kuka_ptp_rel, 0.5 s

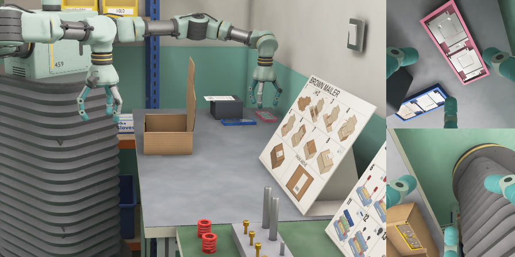R joints 104 34 -98 123 -112 100 57, 397 -121 900, 0 0 -100, -100 1 0, 86, tips 0 -51 147, 44 25 147, -44 26 147. L joints 99 65 -118 47 -101 93 0, 467 662 815, 0 0 -100, 67 75 0, 81, tips 0 49 147, 42 -24 147, -42 -24 147. Torso joints 267. Base. Camera 1532 -1159 1288, -59 76 -27, 79 62 2

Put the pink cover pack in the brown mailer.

R: PTP_REL {A1 0.01, A2 0.05, A3 0.01, A4 0.07, A5 -0.01, A6 -0.01, A7 0.02}
L: PTP_REL {A1 -7.27, A2 -1.45, A3 2.40, A4 -3.14, A5 3.99, A6 -5.32, A7 0.21}
L: GRIP(81.6)
